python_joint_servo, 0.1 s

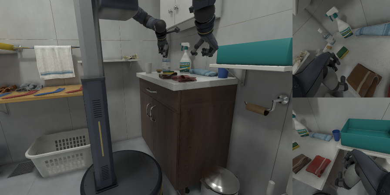R joints -21 74 -22 123 38 -19 71, 370 -248 1003, -2 60 -80, 99 -8 -9, 18, tips 17 24 106, 17 70 108, 7 43 74, -10 41 66, -22 39 60. L joints 69 19 -112 115 41 -110 152, 393 100 998, 3 3 -100, -66 -75 -4, 25, tips 17 -19 106, 17 -74 108, 6 -44 74, -10 -40 66, -21 -39 60. Torso joints 901. Base. Camera -162 -812 1000, 38 89 -26, 91 -41 -3
right.servo_j([-0.359, 1.294, -0.391, 2.138, 0.666, -0.333, 1.236])
right.gripper.move(0.018)
right.move_thumb(0.017, 0.024, 0.106)
right.move_index(0.017, 0.070, 0.108)
right.move_middle(0.007, 0.043, 0.074)
right.move_ring(-0.010, 0.041, 0.066)
right.move_little(-0.022, 0.039, 0.060)
left.servo_j([1.208, 0.334, -1.949, 2.013, 0.720, -1.918, 2.659])
left.gripper.move(0.025)
left.move_thumb(0.017, -0.019, 0.106)
left.move_index(0.017, -0.074, 0.108)
left.move_middle(0.006, -0.044, 0.074)
left.move_ring(-0.010, -0.040, 0.066)
left.move_little(-0.021, -0.039, 0.060)
torso.move(0.901)
base.move(0.000, 0.000, 0.000)

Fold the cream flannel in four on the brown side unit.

right.servo_j([-0.362, 1.296, -0.388, 2.141, 0.666, -0.334, 1.239])
right.move_thumb(0.017, 0.024, 0.107)
right.move_index(0.017, 0.070, 0.107)
right.move_little(-0.021, 0.039, 0.060)
left.servo_j([1.290, 0.475, -1.964, 2.116, 0.722, -1.855, 2.583])
left.move_thumb(0.016, -0.019, 0.106)
left.move_middle(0.006, -0.044, 0.075)
left.move_ring(-0.010, -0.040, 0.065)
torso.move(0.900)
